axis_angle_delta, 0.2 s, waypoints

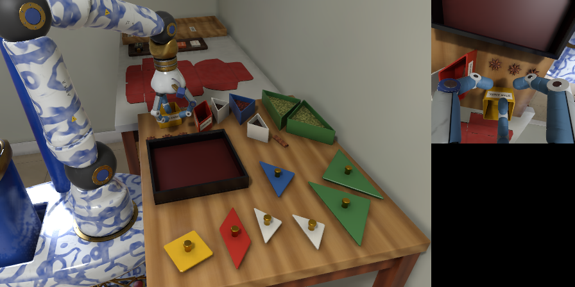R 267 184 916, 1 2 -100, -96 27 -1, 38, tips 0 -27 132, 23 13 132, -23 13 133. Base. Camera 208 -649 1384, 18 81 -56, 97 -23 -2

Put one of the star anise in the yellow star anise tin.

position: -4.9 -1.7 -1.3; rotation: -0.08 0.14 -0.99 3.7; gripper: 3.8; thumb: 0.0 0.0 0.0; index: 0.0 0.0 0.0; middle: 0.0 0.0 -0.1
base: 0.0 0.0 0.0
